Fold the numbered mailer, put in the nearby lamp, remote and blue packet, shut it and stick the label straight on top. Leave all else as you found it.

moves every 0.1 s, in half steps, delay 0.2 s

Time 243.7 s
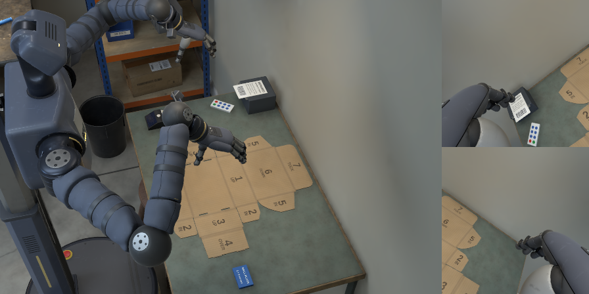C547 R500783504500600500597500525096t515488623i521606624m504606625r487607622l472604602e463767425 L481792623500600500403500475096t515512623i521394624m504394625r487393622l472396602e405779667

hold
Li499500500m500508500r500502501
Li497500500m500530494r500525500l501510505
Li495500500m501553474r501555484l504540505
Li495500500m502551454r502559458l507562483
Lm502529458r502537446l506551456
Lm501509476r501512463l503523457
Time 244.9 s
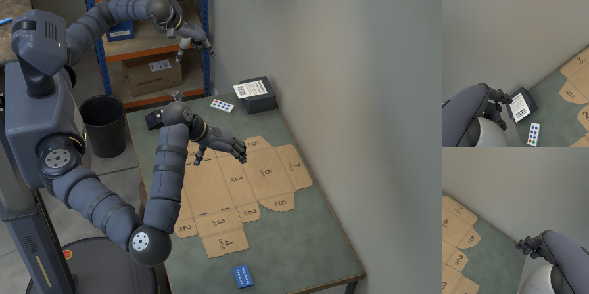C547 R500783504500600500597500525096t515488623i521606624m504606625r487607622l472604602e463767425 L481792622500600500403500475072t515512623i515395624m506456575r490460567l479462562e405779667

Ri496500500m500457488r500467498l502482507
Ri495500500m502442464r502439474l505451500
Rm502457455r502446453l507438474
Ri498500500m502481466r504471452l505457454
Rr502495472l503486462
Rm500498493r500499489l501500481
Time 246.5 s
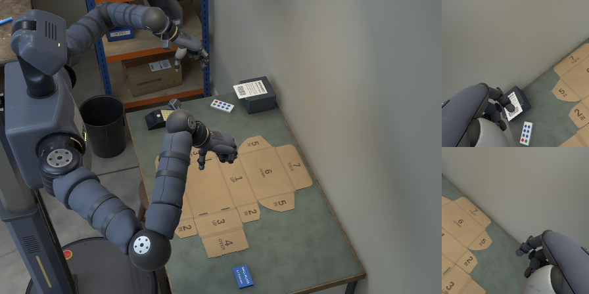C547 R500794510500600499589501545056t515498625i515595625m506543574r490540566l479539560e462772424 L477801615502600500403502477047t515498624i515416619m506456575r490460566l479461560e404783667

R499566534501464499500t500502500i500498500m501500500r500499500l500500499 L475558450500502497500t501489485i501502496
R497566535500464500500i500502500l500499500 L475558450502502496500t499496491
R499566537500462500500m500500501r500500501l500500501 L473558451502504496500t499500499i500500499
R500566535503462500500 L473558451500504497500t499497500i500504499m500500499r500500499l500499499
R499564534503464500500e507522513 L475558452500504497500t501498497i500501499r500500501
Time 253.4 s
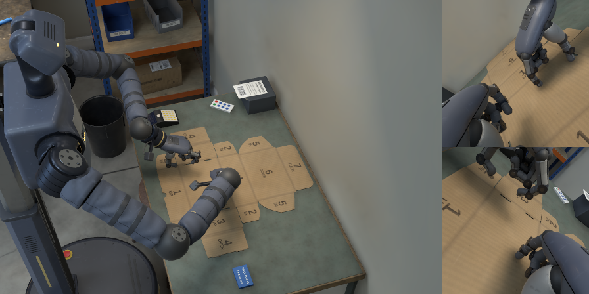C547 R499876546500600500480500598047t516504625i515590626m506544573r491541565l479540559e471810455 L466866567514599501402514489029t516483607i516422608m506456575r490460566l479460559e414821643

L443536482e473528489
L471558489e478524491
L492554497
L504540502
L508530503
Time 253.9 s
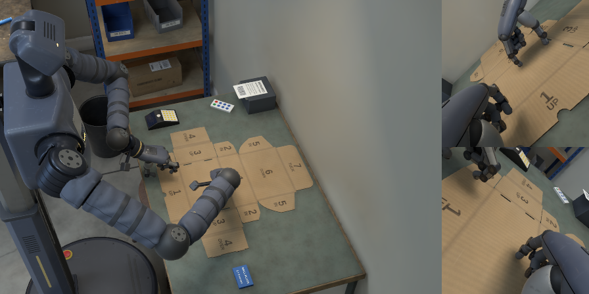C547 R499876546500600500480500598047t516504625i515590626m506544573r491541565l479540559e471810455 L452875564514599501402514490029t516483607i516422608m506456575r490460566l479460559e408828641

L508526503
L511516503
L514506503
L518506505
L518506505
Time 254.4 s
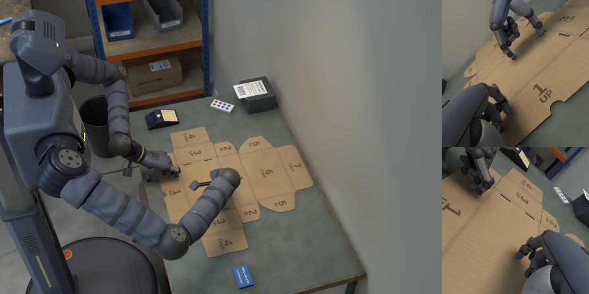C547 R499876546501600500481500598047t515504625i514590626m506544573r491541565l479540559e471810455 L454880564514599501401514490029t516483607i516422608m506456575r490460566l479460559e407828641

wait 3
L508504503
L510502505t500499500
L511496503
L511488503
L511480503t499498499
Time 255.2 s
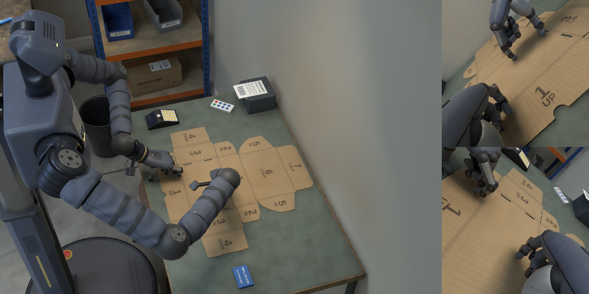C547 R499876546501600500481500598047t515504625i514590626m506544573r491541565l479540559e471810455 L455880565513599501401513490030t517484607i516422608m506456575r490460566l479460559e408828641

L511478503e513488502
L513478502
L514478500
hold
Lt500497498
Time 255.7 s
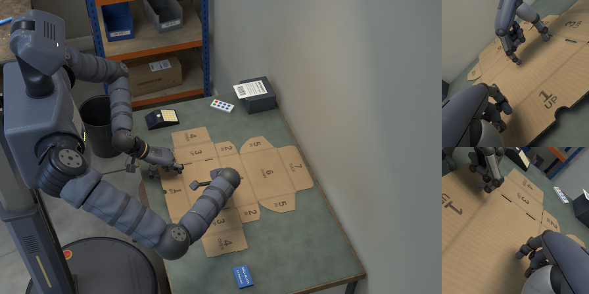C547 R499876546501600500481500598048t516504625i514590626m506544573r491541565l479540559e471810455 L456876565514599501401514490030t516485608i516422608m506456575r490460566l479460559e409826642

L508494500
Lt500497497
hold
Lt501497497
hold
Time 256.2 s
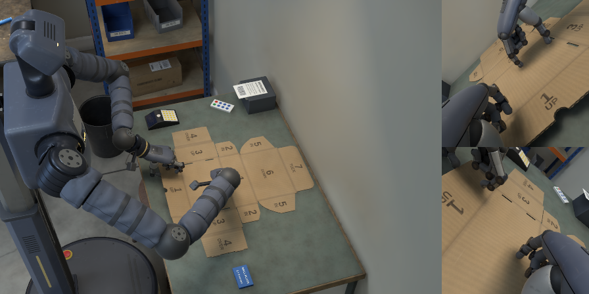C547 R499876546501600500481500598048t516504625i514591626m506544573r491541565l479540559e471810455 L457874565514599501401514490029t515484607i516422608m506456575r490460566l479460559e410825642

hold
hold
R499524493 L514490503500502500500t501499499
R499526493 L521482508t501500499
L528474509500502500500
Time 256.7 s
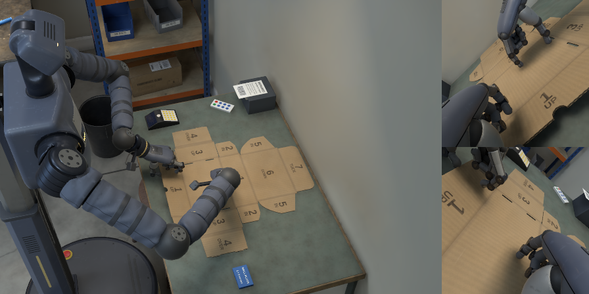C547 R499876546501600500481500598048t516504625i514591625m506544573r491541565l479540559e471810456 L457874565514599501401514491028t515482606i516422608m506456575r490460566l479460559e410825642

L532470508
L541468508
L551468510
R496526493 L560470512e527474505
R496526493 L566478515e527472505
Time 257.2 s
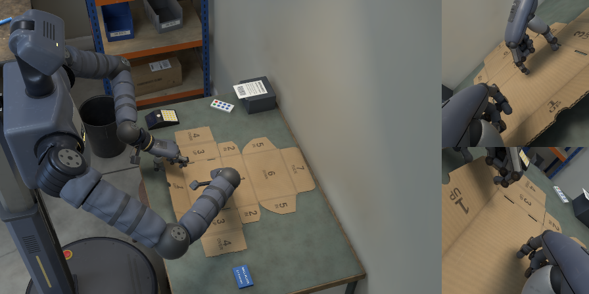C547 R500876546501600500481500598050t514503625i513592625m506544573r491541565l479540559e471810456 L463868568514599501401514492029t516484607i516422608m506456575r490460566l479460559e413821644

L570490517
L570506517
L565522516t501500499
L552522515
L531512510
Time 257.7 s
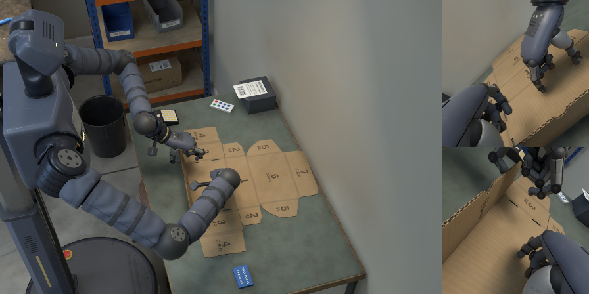C547 R500876546501600500481500598053t512500624i513593625m506544573r491541565l479540559e471810456 L478864571513599501401513492028t517482606i516422608m506456575r490460566l479460559e418816644

Lt499501499
hold
L507502502t498501499
L504500504t498504503i499497504
L495482513490498501500t497511512i499489515
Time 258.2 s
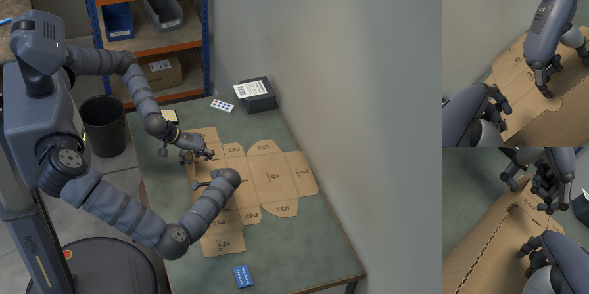C547 R500876546501600500481500598053t513500624i513593625m506544573r491541565l479540559e471810456 L482866572514599501401514492028t517483606i516422608m506456575r490460566l479460559e418816644

L484468526480498502500t495516517i499491516e466474546
L460482542472496505500t496511514e434470564
L446508556466496504500t498501507i500497504e404472570
L447526566463496504500t500496502
L459534571462496506500t502495500
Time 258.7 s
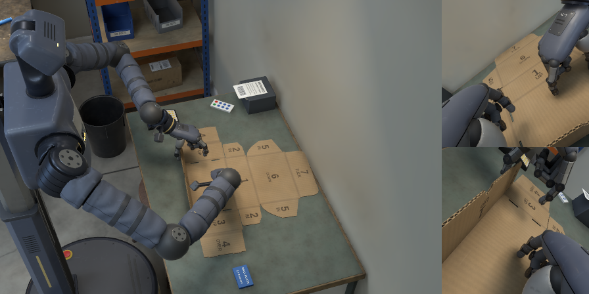C547 R500876546501600500481500598053t513500624i513593625m506544573r491541565l479540559e471810456 L474863580512598483401510487051t513500625i515411625m506456575r490460566l479460559e405811656

L481544567462496506500t503496499
L502546561463496504500t501498499
L532528546473498503500t500500499
L557504532486498502500
L569484509494500500500t499501500e547488495
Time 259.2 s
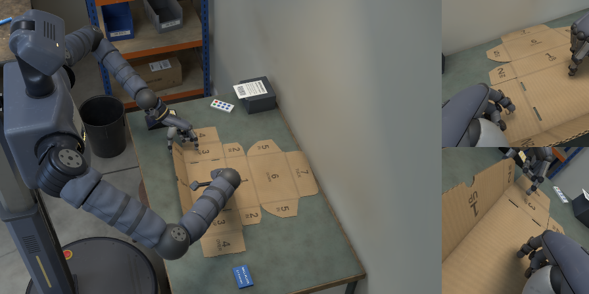C547 R500876546501600500481500598053t513500624i513593625m506544573r491541565l479540559e471810456 L471872595509588453402501482047t516495624i515409626m506456575r490460566l479460559e387804665

L571478488e558492489
L563480468500500503500
L551486449500500506500t500499500
L535496435500500508500t501498500
L518504428498500510500
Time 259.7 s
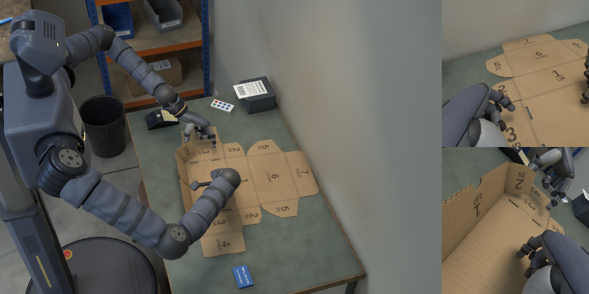C547 R500876546501600500481500598053t513500624i513593625m506544573r491541565l479540559e471810456 L487868590507587450402498482051t513498624i515409626m506456575r490460566l479460559e402803662

L497514429498498510500
L482522437t503498501
L475524452500500503500
L477522469
L488514484
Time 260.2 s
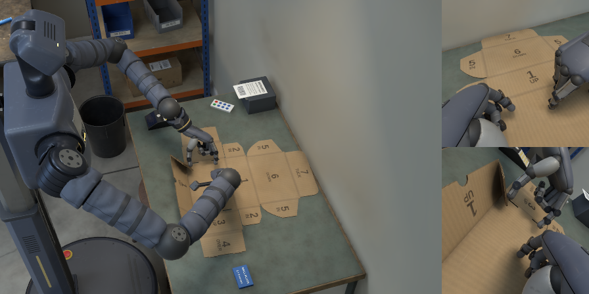C547 R500876546501600500481500598053t513500624i513593625m506544573r491541565l479540559e471810456 L485871574502586450402492482047t515495624i515409626m506456575r490460566l479460559e409811654

Lt501501500
Lt501502500
hold
L504498504t500501499i500502498
L511480517t500495494i500510486e504476513
L519458532503504497500t500490484i501512482e505458523
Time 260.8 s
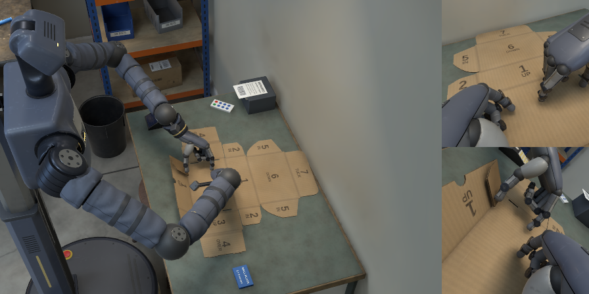C547 R500876546501600500481500598053t513500624i513593625m506544573r491541565l479540559e471810456 L483872572502586450402492482047t516495625i515409626m506456575r490460566l479460559e408813653

L520446536510516496500t499491484i501508486
L512444533516526496500t499498491
L506450527517530495500
L501460524517532495500t500498500i501503499m500500499r500500499
L495470521516534496500t500493499i501506498m500500497r500500497l500500498
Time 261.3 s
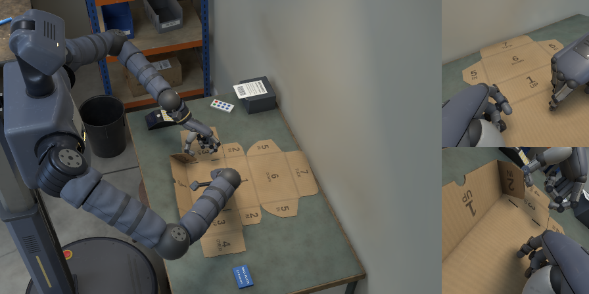C547 R500876546501600500481500598053t513500624i513593625m506544573r491541565l479540559e471810456 L486860580499590457400496495031t516485609i516422608m506456575r490460566l479460559e410799660

L491476519514534495500t500498499i500501499m500500499r500499500l500501500
L494484520513534493500t500500498i499497501m500500501r500500501
L501490521512534495500
L516506526512534495500
L533522529510534490500e519478496
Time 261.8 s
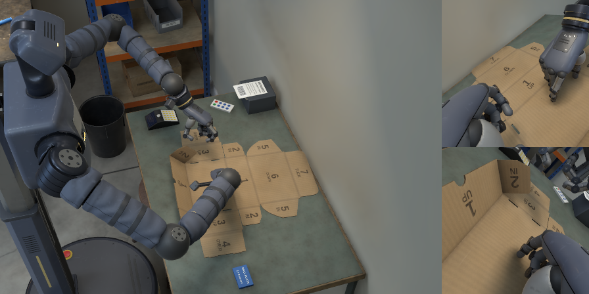C547 R500876546501600501481500598053t513500624i513593625m506544573r491541565l479540559e471810456 L483853586493595471403501525028t516483608i516424607m506456574r490460566l478461559e410789663

L543532531509534489500e524488491
L550534533508534488500e525506485
L548536534508534488500
L547538533508536488500
L546538531507536490500
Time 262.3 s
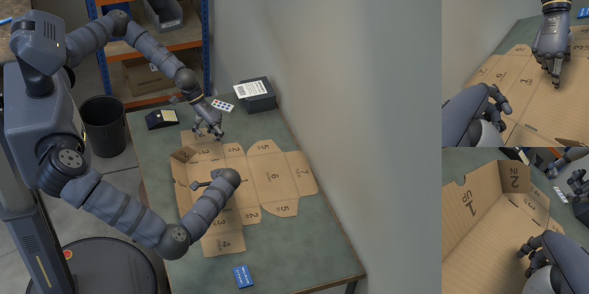C547 R500876546501600500481500598053t513500624i513593625m506544573r491541565l479540559e470810456 L493859594495598481416506554029t516483607i516422608m506456574r490460566l478461559e415788660

L547538530507536490500
L546536526506534489500
L540534520505536487500
L536530513502536487500
L534530507500536489500
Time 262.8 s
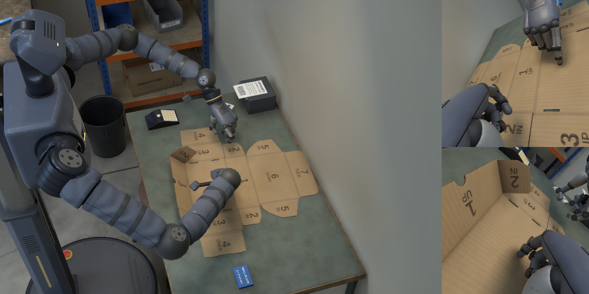C547 R500876546501600500481500598053t513500624i513593625m506544573r491541565l479540559e470810456 L505869602499599488438509578029t516483607i516422608m506456574r490460566l478461559e423799651

L530532502502532490500
L526536498500528492500
L516538496500516494500
L507536493
L506522492
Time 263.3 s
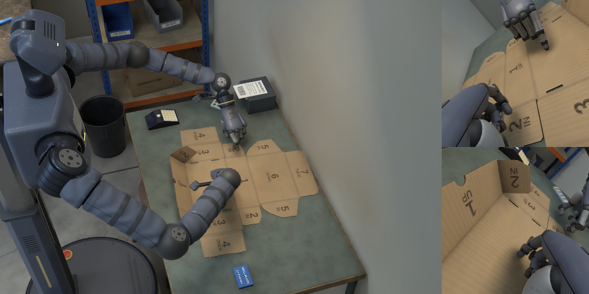C547 R500876546501600501481500598053t513500624i513593625m506544573r491541565l479540559e471810456 L512877603505599486464514592029t516483607i516422608m506456574r490460566l478461559e431807638

L506508489
L506506486
L506506486
L505504487499502501500
L503502489
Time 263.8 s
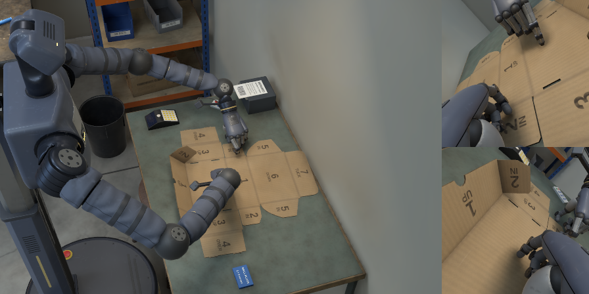C547 R500876546501600501481500598053t513500624i513593625m506544573r491541565l479540559e471810456 L513880601506599488465514593030t516484607i516422608m506456574r490460566l478461559e432808636

L505492487t501499499
L505478485t501498499e500484514
L507458475
L507446463
L512448448t501496498
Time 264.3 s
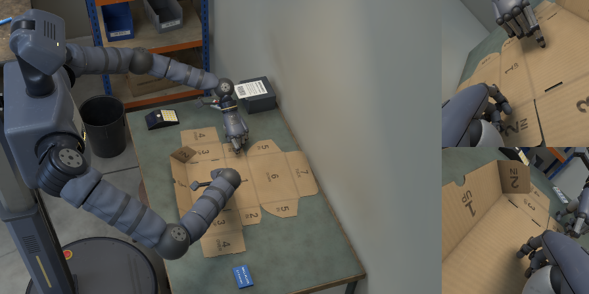C547 R500876546501600501481499598054t513499624i513592625m506544573r491541565l479540559e470811455 L513877600505599487465514593031t515486608i516422608m506456574r490460566l478461559e433805639

L512460437t502496498
L515478426t502495498
L514500421
L515524426e522506465
L514538435t501502501
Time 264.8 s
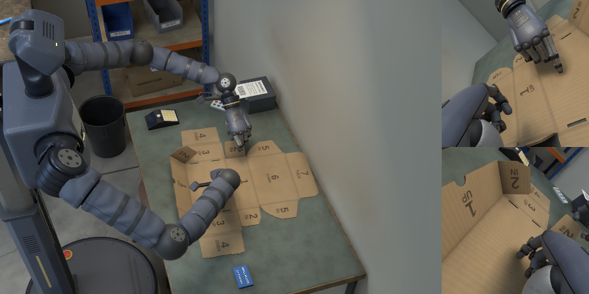C547 R499876546501600501481499598054t513498624i513591625m506544573r491541565l479540559e470811455 L515864586506599487466514593026t516480605i516422608m506456574r490460566l478461559e436801637

L512550451t500505501
L510548461t500504501
R496526496 L507546472
L506540480
L506524489t499502500
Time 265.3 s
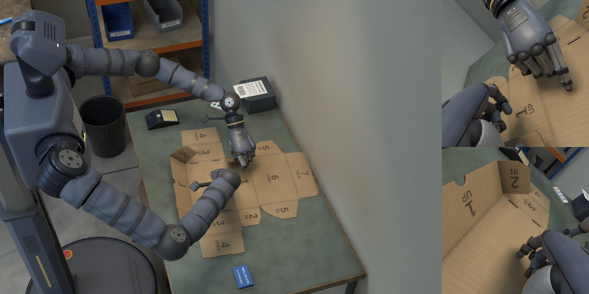C547 R499876546501600501481499598054t514499624i514592625m506544573r491541565l479540559e470811455 L518873572505599487466514593028t517482606i516422608m506456574r490460566l478461559e440806626

hold
L504502499
hold
L503498503
L498476518
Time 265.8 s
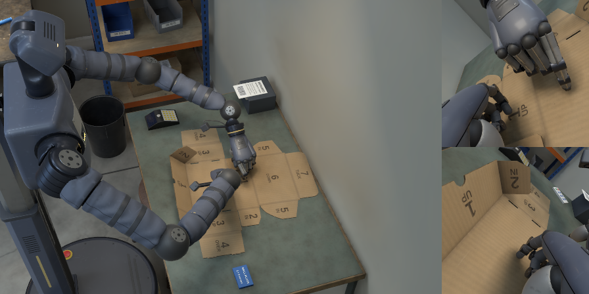C547 R499876546501600501481499598054t514498624i514591625m506544573r491541565l479540559e470811455 L518877570505599487465514593030t516484607i516422608m506456574r490460566l478461559e441808624

L496452537500502500500
L490434556e481460562
L482428566t500499500e475454570
L468446580499502501500e461466572
L454474589500504503500e447482569
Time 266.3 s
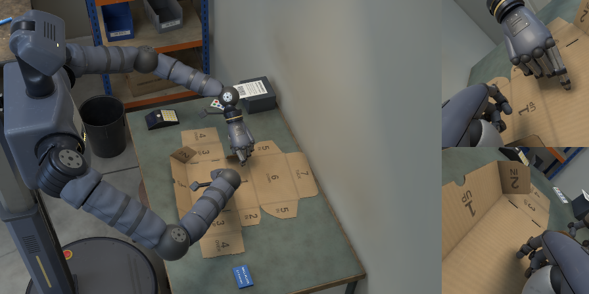C547 R499876546501600501481499598054t514498624i514591625m506544573r491541565l479540559e470811455 L515864580506599487466514593029t516484607i516422608m506456574r490460566l478461559e437800637

L444498593501504501500e440494564
L439514590500506500500e437498559
L436530584499506501500
L434540578500506503500
L432546574500506503500
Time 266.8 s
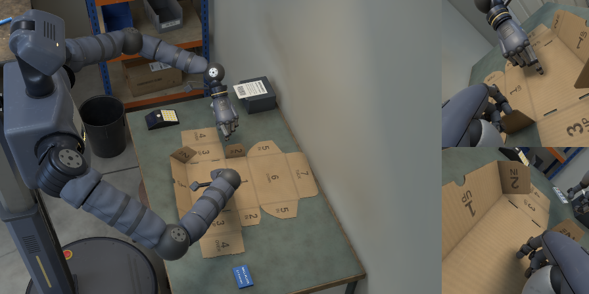C547 R499876546501600501481499598054t514498624i514591625m506544573r491541565l479540559e470811455 L500863604505599487470514594029t516483607i516422608m506456574r490460566l478461559e421798653

L434552570500506500500
L443556556
L458552540499504501500
L478546520e492512500
R497526494 L496540501
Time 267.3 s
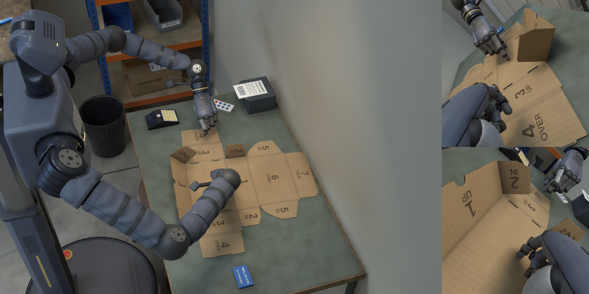C547 R499876546501600501481499598055t514498624i514591625m506544573r491541565l479540559e470811455 L483875620504599486474514596029t516483607i516422608m506456574r490460566l478461559e407802660

L505524490
L506510486
L506506486
L506504486
L506494486
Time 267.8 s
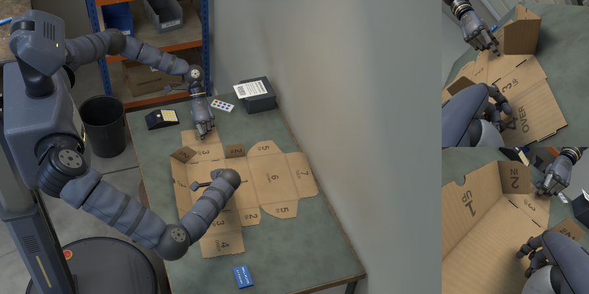C547 R499876546501600501481499598054t514498624i514592625m506544573r491541565l479540559e470811455 L483880619504599487475514596029t516484607i516422608m506456574r490460566l478461559e408804659

L505482485
L505466482
L508454476t500497498
L510452466
L510456458t500495497
